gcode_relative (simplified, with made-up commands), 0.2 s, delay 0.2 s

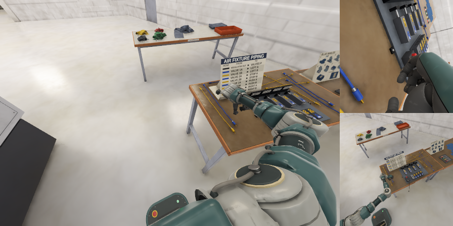R 386 -651 975, -44 -9 -89, 14 -99 3, 15, tips 18 26 106, 17 69 108, 6 43 74, -10 40 66, -21 39 60. Base. Head -23 50. Camera 123 -37 1561, 59 -24 -77, -39 -92 0

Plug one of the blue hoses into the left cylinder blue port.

G91 G1 X-7.8 Y-1.0 Z-22.8 A-0.4 B5.3 C-0.3 S14.8
